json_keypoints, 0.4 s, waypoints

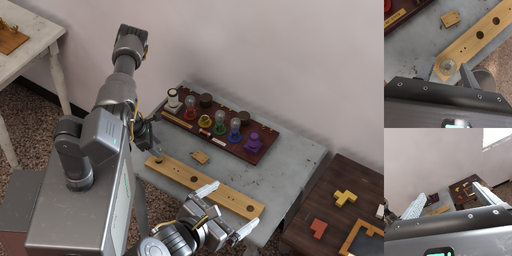R 408 -64 720, 60 73 -32, 74 -66 -12, 110. L 132 569 97, 47 7 -88, 16 -99 0, 59. Base. Camera 388 -764 1798, -6 65 -76, 100 8 -1
{"right": {"points": [335.5, -151.8, 758.1, 359.4, -20.9, 727.9, 455.7, -106.8, 711.9]}, "left": {"points": [75.4, 560.6, 202.7, 138.5, 530.6, 97.5, 126.1, 608.2, 97.3]}, "base": [0.0, 0.0, 0.000]}

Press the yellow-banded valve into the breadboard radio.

{"right": {"points": [335.0, -151.8, 758.1, 359.0, -20.9, 728.0, 455.3, -106.7, 712.1]}, "left": {"points": [75.2, 560.7, 188.0, 138.2, 530.8, 82.8, 125.8, 608.4, 82.6]}}
